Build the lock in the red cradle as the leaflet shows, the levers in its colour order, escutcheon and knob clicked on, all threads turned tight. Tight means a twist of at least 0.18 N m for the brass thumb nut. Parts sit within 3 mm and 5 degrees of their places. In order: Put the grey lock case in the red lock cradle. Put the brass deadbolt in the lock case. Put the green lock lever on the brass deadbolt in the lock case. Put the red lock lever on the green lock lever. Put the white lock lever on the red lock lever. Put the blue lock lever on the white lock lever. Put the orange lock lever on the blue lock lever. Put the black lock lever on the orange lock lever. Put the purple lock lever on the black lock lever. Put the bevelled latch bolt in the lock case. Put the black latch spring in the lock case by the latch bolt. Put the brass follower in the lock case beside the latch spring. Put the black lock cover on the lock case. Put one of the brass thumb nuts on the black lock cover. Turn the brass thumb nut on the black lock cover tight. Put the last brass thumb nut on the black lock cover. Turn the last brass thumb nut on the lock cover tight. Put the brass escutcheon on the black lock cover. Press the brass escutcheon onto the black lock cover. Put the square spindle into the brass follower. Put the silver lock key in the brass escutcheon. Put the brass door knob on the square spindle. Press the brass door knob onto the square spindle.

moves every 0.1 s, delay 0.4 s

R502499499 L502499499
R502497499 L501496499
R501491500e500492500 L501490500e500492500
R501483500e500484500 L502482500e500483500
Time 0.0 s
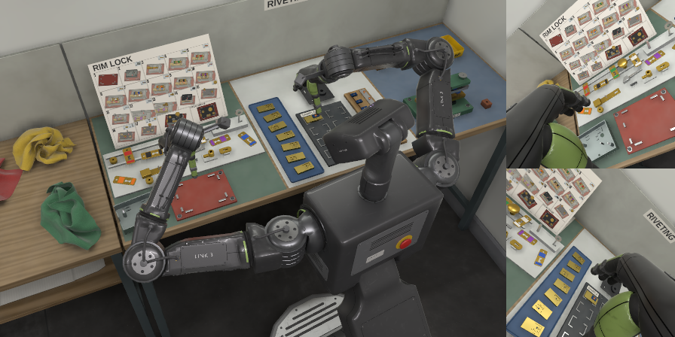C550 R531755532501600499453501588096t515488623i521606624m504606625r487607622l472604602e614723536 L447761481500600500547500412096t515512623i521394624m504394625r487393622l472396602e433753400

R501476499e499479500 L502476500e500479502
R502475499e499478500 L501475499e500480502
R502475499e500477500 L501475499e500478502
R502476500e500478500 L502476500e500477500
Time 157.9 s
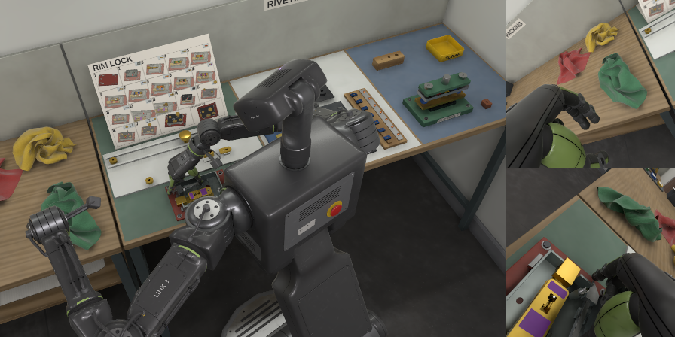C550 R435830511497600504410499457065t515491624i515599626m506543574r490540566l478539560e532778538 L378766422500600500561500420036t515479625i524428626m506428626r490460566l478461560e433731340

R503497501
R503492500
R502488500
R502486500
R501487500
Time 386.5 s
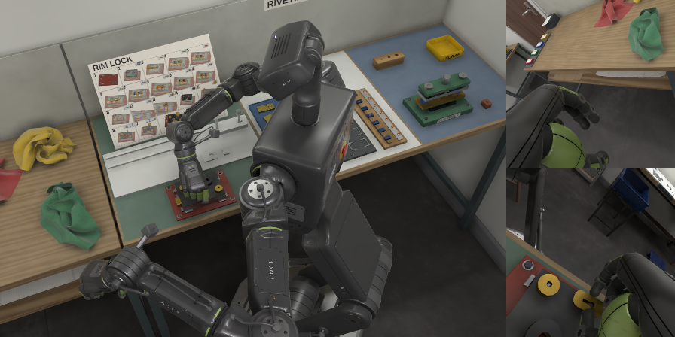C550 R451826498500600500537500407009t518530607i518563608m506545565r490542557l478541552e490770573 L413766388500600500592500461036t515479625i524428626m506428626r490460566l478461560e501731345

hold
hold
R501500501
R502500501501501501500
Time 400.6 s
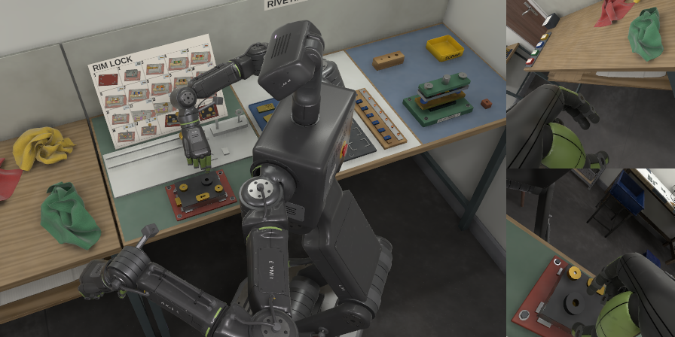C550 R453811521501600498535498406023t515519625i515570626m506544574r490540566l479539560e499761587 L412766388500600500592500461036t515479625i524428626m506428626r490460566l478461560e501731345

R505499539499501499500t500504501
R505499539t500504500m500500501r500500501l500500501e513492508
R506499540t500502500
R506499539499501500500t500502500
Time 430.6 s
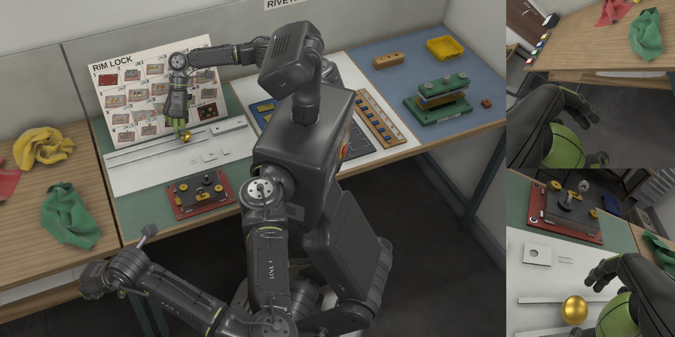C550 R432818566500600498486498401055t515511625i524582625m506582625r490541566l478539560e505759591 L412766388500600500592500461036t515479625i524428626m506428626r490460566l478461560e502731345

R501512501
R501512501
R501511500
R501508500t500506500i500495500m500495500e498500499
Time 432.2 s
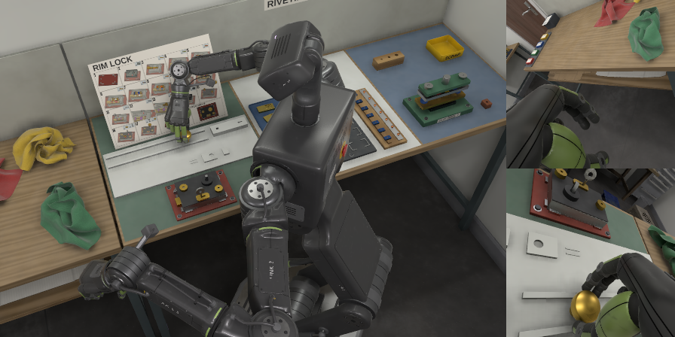C550 R432826566500600498486498401037t515519625i524571626m506571625r490541566l478539560e504762590 L412766388500600500592500461036t515479625i524428626m506428626r490460566l478461560e501731345

R501489500r500500497
R501489500r500500497l500500498
R501489500t503535487r500500497l500500498
R502490500
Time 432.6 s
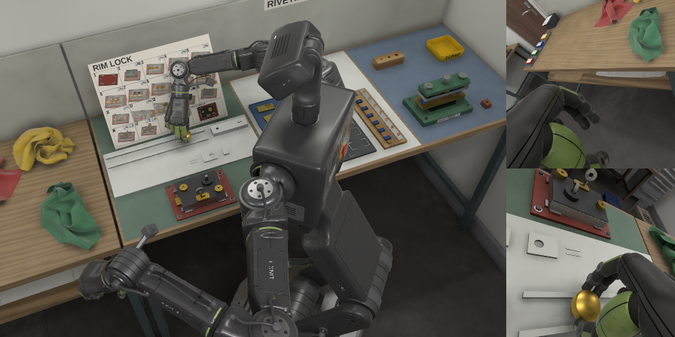C550 R432825566500600498486498401033t515523624i524571625m506571625r490541563l479540557e504761590 L412766388500600500592500461036t515479625i524428626m506428626r490460566l478461560e501731345

R501493501r500501497l500501498
hold
R501499500
Ri497482495m500483493r500501498l500501498
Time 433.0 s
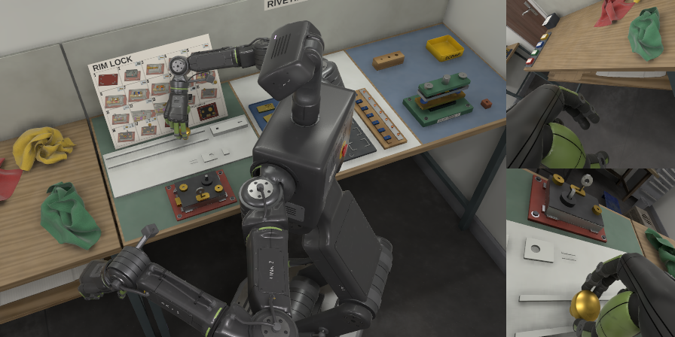C550 R432821566500600498486498401033t515523624i524570625m506570625r490540560l479540554e505759591 L412766388500600500592500461036t515479625i524428626m506428626r490460566l478461560e501731345

R502497500
R502487499
R503476495
R508470482
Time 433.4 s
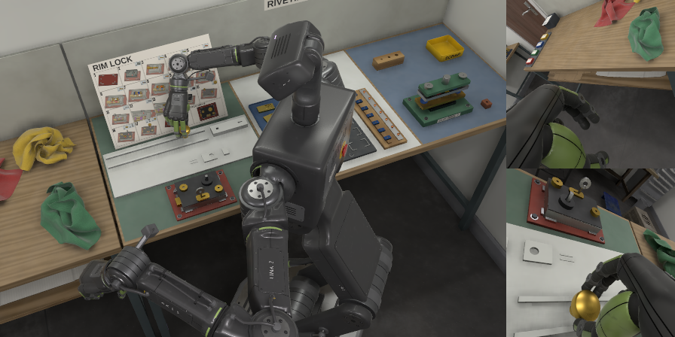C550 R432820566500600498486498401033t515523624i524570625m506570625r490541557l478541552e505759591 L412766388500600500592500461036t515479625i524428626m506428626r490460566l478461560e501731345

R515471468
R519479458e513491508
R520488453e510496505
R521495450e506501502
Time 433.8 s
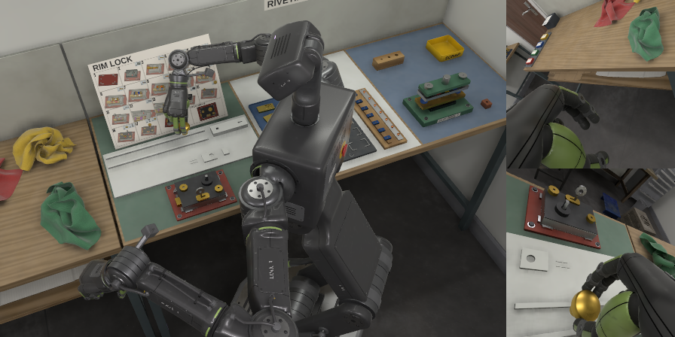C550 R433813564500600498486498401033t515523624i524571625m506570625r490542556l478541551e506757592 L412766388500600500592500461036t515479625i524428626m506428626r490460566l478461560e501731345

R521499450
R522500450
R521501450
R520503454
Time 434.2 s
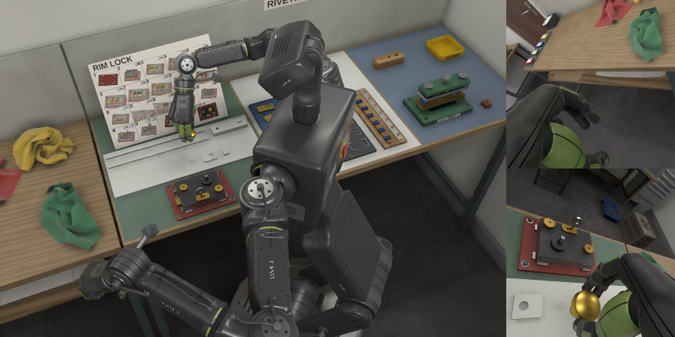C550 R441805545500600499486499401033t515523624i524571625m506570625r490542556l478541551e511754596 L413766388500600500592500461036t515479625i524428626m506428626r490460566l478461560e502731345

R518505460
R512507475
R505508490
R502505498
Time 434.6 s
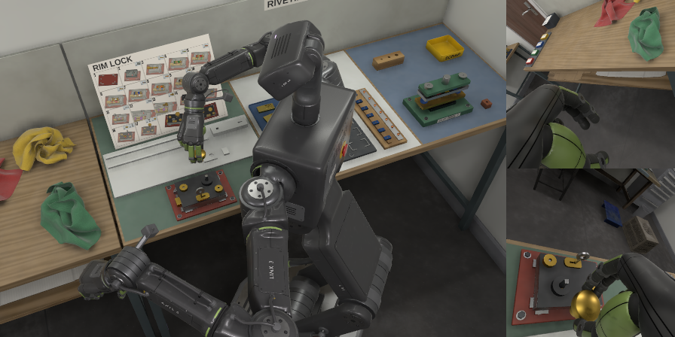C550 R451806521500600499486499401033t515523624i524571625m506570625r490542556l478541551e509757594 L412766388500600500592500461036t515479625i524428626m506428626r490460566l478461560e501731345

hold
hold
hold
R501500501500501500500
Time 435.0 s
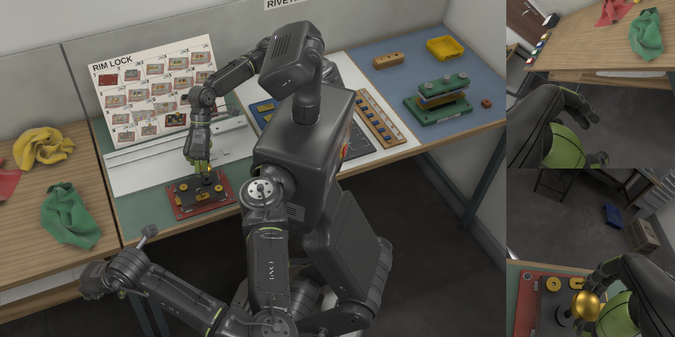C550 R454809514500600498486498401033t515523624i524571625m506570625r490542556l478541551e508759592 L412766388500600500592500461036t515479625i524428626m506428626r490460566l478461560e501731345

R501502502
R502503502
R502502502
R501500501
R500500501
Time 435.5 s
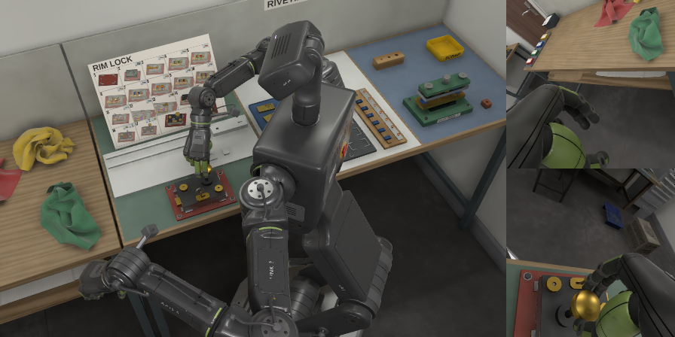C550 R454810514500600498485498401033t515523624i524571625m506570625r490542556l478541551e508760592 L412766388500600500592500461036t515479625i524428626m506428626r490460566l478461560e501731345

hold
R500499500
R501499499
R502500500
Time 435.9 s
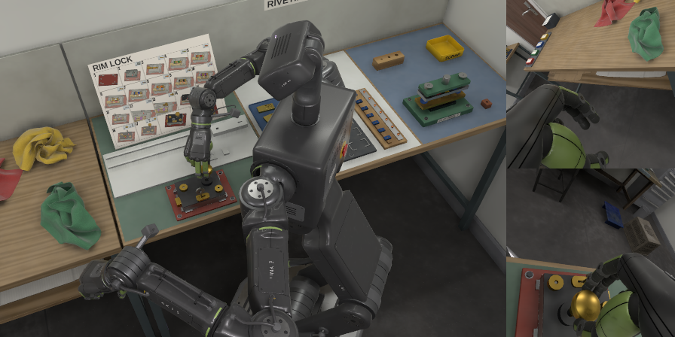C550 R454811514500600498485498401033t515523624i524571625m506570625r490542556l478541551e508760592 L413766388500600500592500461036t515479625i524428626m506428626r490460566l478461560e501731345

hold
R501501501
hold
Rt502534488r499501500
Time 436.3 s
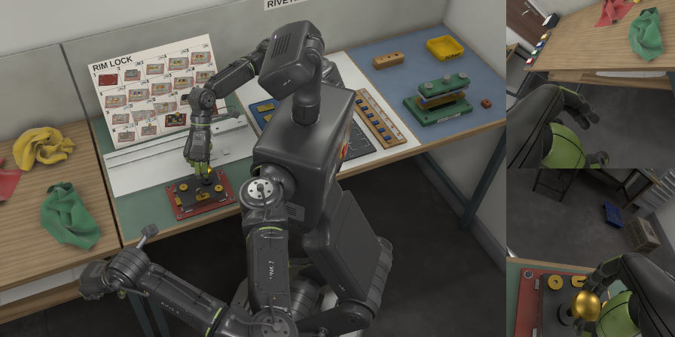C550 R454811514500600498485498401033t515523624i524571625m506570625r490542556l478541551e508761592 L412766388500600500592500461036t515479625i524428626m506428626r490460566l478461560e501731345

hold
hold
R501502501
R501505501e499499500
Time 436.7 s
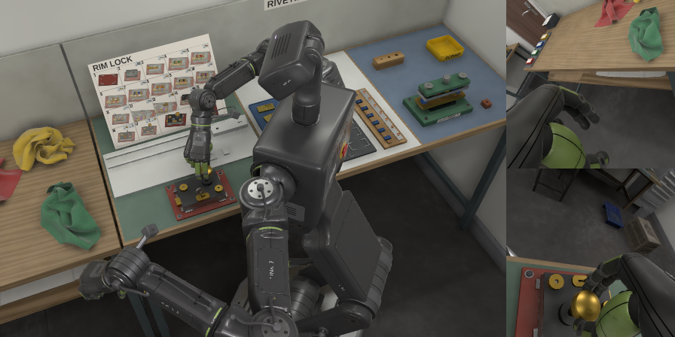C550 R454812514500600498485498401033t515523624i524571625m506570625r490542556l478541551e508761592 L412766388500600500592500461036t515479625i524428626m506428626r490460566l478461560e501731345

R501506501
R501505501
R501503500
hold
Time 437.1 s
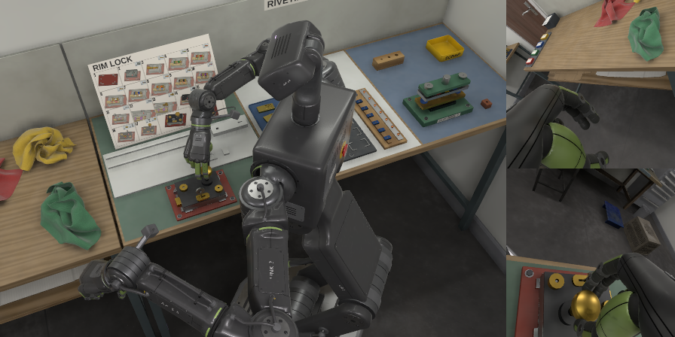C550 R454813514500600498485498401033t515523624i523570625m506570625r489543556l478541551e508761592 L413766388500600500592500461036t515479625i524428626m506428626r490460566l478461560e501731345

hold
Rt502527492i499486496m500487495
Rt500509498i500495499m500495498
Rt500499500i500501500m500501500
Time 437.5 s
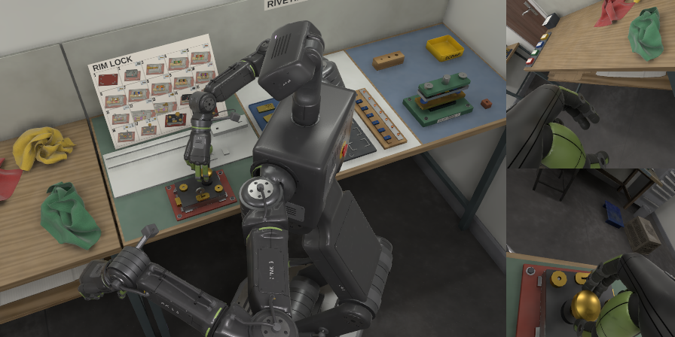C550 R454815514500600498485498401033t515523624i523570625m506570625r489543556l478541551e508761592 L413766388500600500592500461036t515479625i524428626m506428626r490460566l478461560e501731345

Rt500497500i499503500m500503500
Rt500496500i499505500m500505500
Rt500490500i500511500m500511500r500499502l500500503
R501498501t501492500i500509500m500508500r500498506l500499503
R501495501t501496500i500504500m500504500r500499504l501498506
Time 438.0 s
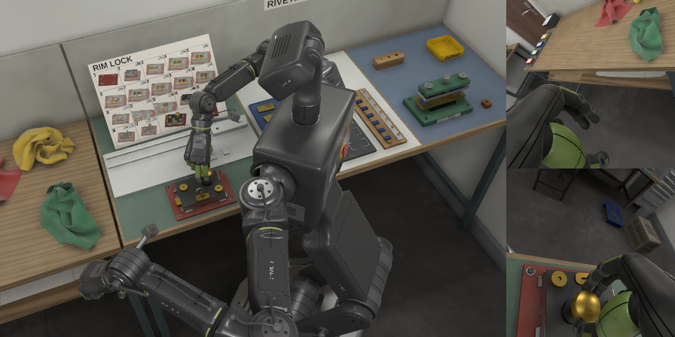C550 R454815514500600498485498401037t514520624i524572625m506572625r489543556l478541551e508761592 L413766388500600500592500461036t515479625i524428626m506428626r490460566l478461560e501731345

R501493500r500499503l501499504
R501493500t500501500r500500502l500500503
R501494501l500500502
R501494501r500500502
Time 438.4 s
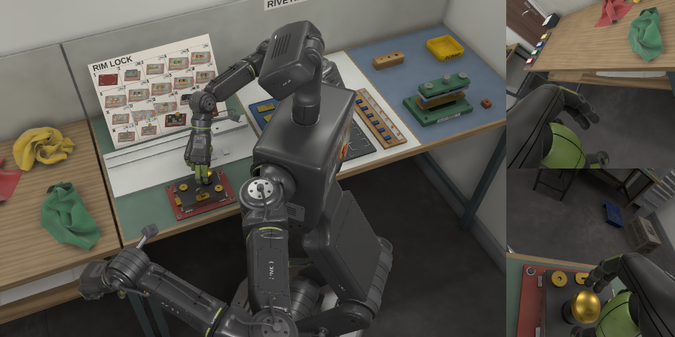C550 R454814514500600498485498401055t515512624i524582625m506581625r490541561l478540554e508761592 L412766388500600500592500461036t515479625i524428626m506428626r490460566l478461560e501731345

Rr500500502
Rr500500502l501500501
Rr500500502l501500501
hold
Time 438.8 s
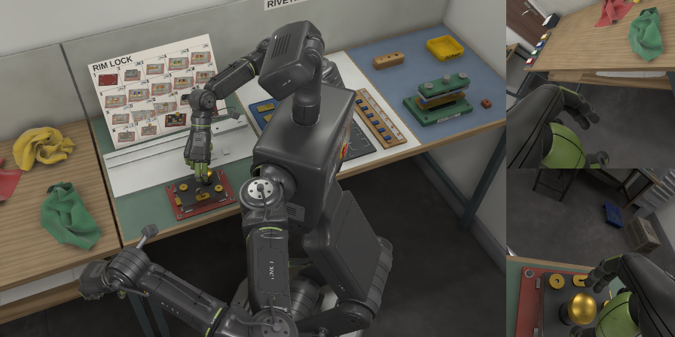C550 R454812514500600498485498401053t515513624i523580625m506581625r490541563l478540558e508760592 L412766388500600500592500461036t515479625i524428626m506428626r490460566l478461560e501731345

Rt500506500i500494500m500494500r500499502l500499501
Rt500512500i500488500m500488500
R501498501t500512500i500488500m500488500
Rt500511500i500488500m500488500
R501497500t500510500i500489500m500489500
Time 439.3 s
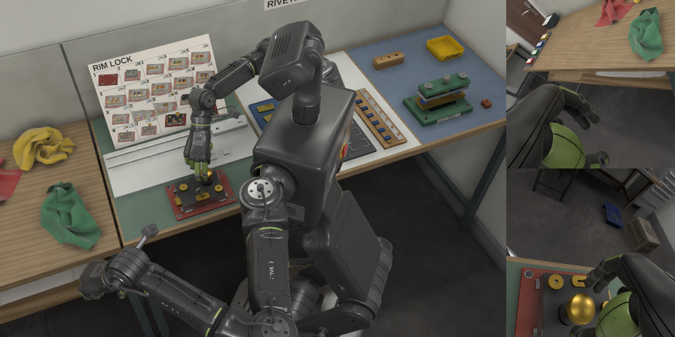C550 R454812514500600498485498401053t515513624i523580625m506581625r490541565l479540559e508760592 L412766388500600500592500461036t515479625i524428626m506428626r490460566l478461560e501731345

R501498500501500500500t500509500i500495500m501500500
R501498501t500504500i500496500
R502498501t500501500m500497499
Rt500506497i500495498m500491498r500501499l501501499
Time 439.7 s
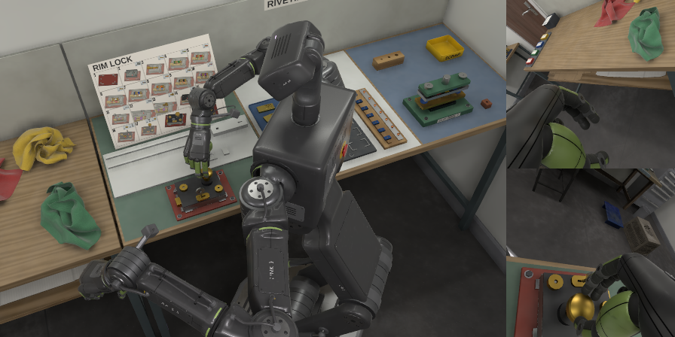C550 R454811514500600498485498401022t515527625i524564626m506565626r490540566l478539560e508760592 L413766388500600500592500461036t515479625i524428626m506428626r490460566l478461560e501731345

R501498501t501508497i499495498r500501498l501501498
Rt501509497i499495498m500493498r500500497
R501498500501500500500t500506499r500500497l500500498
R501498500t499495503i501503502m500502502r500500502l500499502
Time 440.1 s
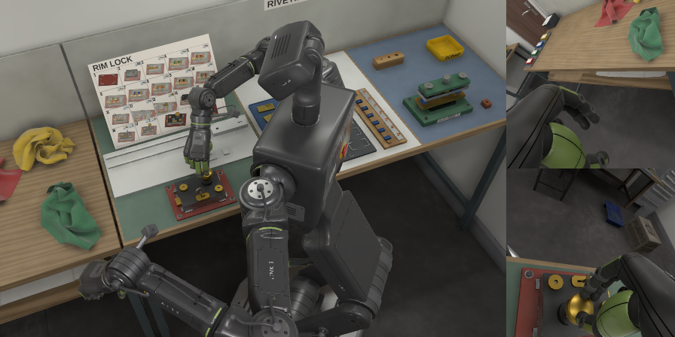C550 R454811514500600499485499401016t515531625i524561626m506565625r490540566l478539560e508759592 L412766388500600500592500461036t515479625i524428626m506428626r490460566l478461560e501731345

R501497500t500506498i500498500m499496499r500500501l500500501
R501498501t499494502i501504502m500503502r500500502l500500502
R501500501r500500501
R501503501i501504501
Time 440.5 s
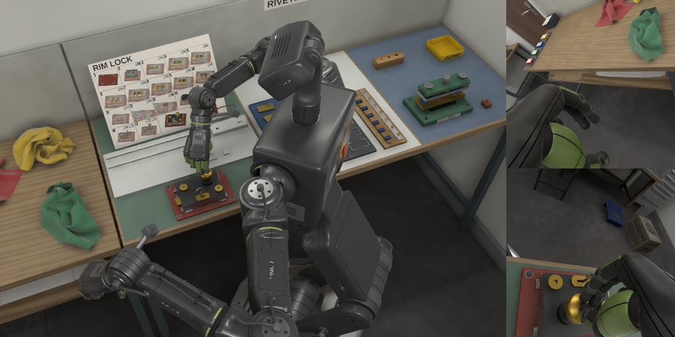C550 R454810514500600500485500401000t516541622i523555623m506556623r490540563l479540557e507759592 L413766388500600500592500461036t515479625i524428626m506428626r490460566l478461560e501731345

R501504501m500502500
R501504501
R502505501m500503501
R502507501
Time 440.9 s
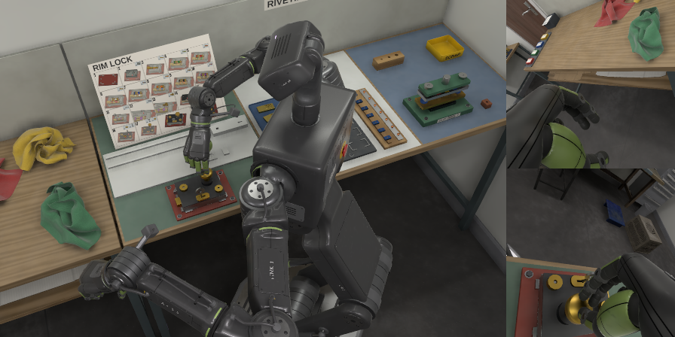C550 R454810514500600500485500401009t515535624i524559626m506558625r490540566l478539559e507759592 L413766388500600500592500461036t515479625i524428626m506428626r490460566l478461560e501731345

R502508501m500504503
R502510502m500505503
R502512502
R502513502t501500500m501506504
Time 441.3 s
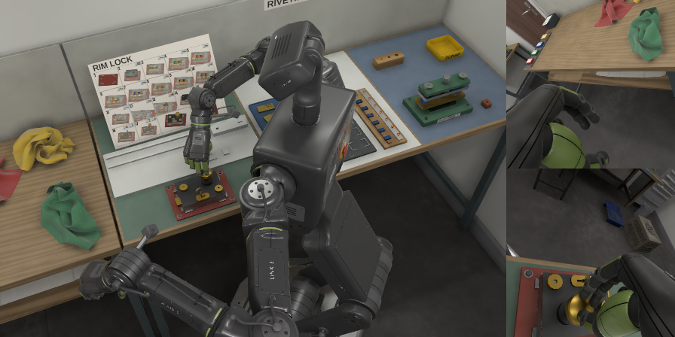C550 R454811514499600500485500401009t515534624i524560625m506557623r490540566l478539560e507759592 L413766387500600500592500461036t515479625i524428626m506428626r490460566l478461560e501731345

R502515502i499500500
R503517502m501507504
Rm501508504
Rm501508505
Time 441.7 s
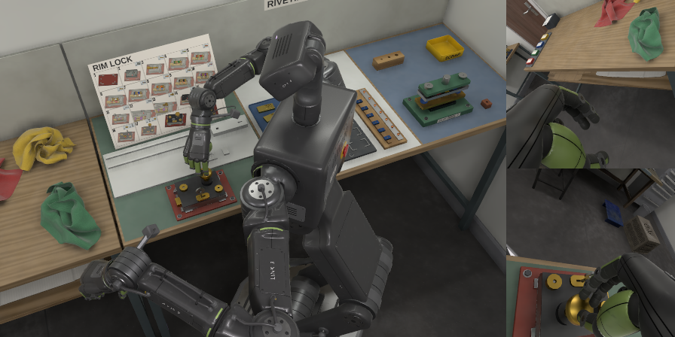C550 R454811514499600500485500401010t514534624i524560625m506557623r490540566l478539560e507760592 L413766387500600500592500461036t515479625i524428626m506428626r490460566l478461560e501731345

R503516503m501509505
Rt501500501
Ri500499500m501510506
hold
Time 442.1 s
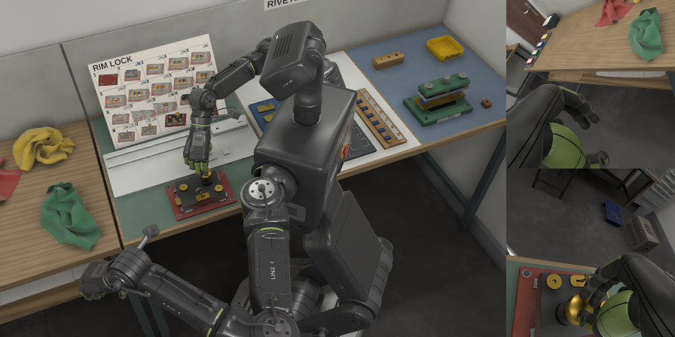C550 R453811514498600500485500401010t515534624i523560625m506557623r490540566l478539560e507760592 L413766387500600500592500461036t515479625i524428626m506428626r490460566l478461560e501731345

Rm500511506
R504513503m500512506
R504510503
R503507503t502499500m501513506
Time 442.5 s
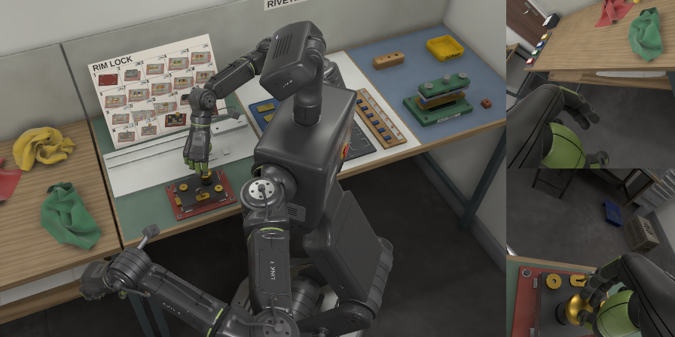C550 R453811514498600500485500401010t515534624i523560626m506557624r490540566l478539560e507760592 L413766387500600500592500461036t515479625i524428626m506428626r490460566l478461560e501731345

R503504502i501499499m501513506
R503501502t501499500i501500500m501513506
R502498502t499495500i500506500m501517505
R502493500t499491500i500510501m500522503
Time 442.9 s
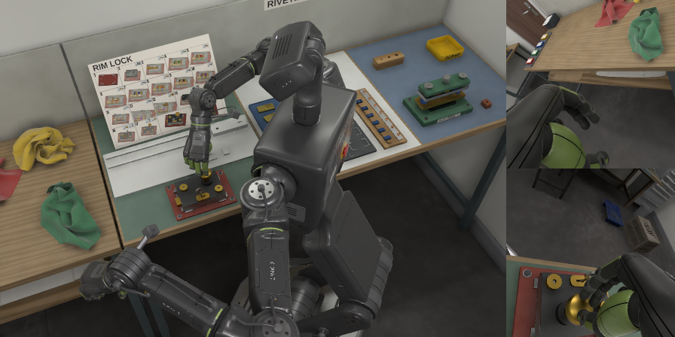C550 R454811514499600500485500401010t515534625i523560626m506559624r490540566l478539560e507760592 L413766387500600500592500461036t515479625i524428626m506428626r490460566l478461560e501731345

R502488499i500509500m500515500
R501483500i500505500m499497496
R501484501m500490496
R501490501
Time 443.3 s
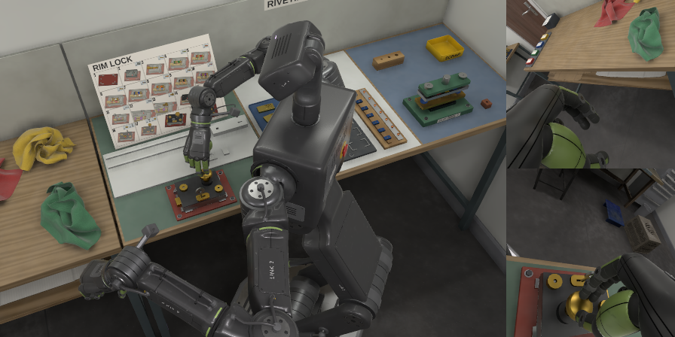C550 R454809515500600500485500401025t516530625i524564625m507575630r490540566l478539560e507759593 L413766388500600500592500461036t515479625i524428626m506428626r490460566l478461560e501731345

Rm500496499
hold
Rm500499500
hold
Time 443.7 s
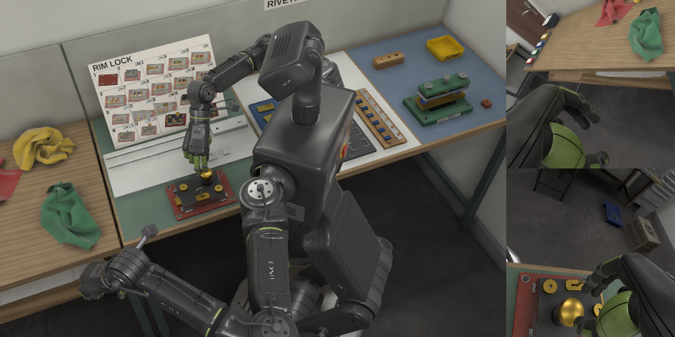C550 R454803514500600500485500401030t515525625i524569625m507571626r490540566l478539560e507757593 L413766388500600500592500461036t515479625i524428626m506428626r490460566l478461560e501731345

hold
R502503501t500506500i500495500m500494500
R502508501
R501509501t500506500i500495500m500494500
R501509500t500505500i500495500m500494500e499501499
R501509500t500506498i499496499m500496499
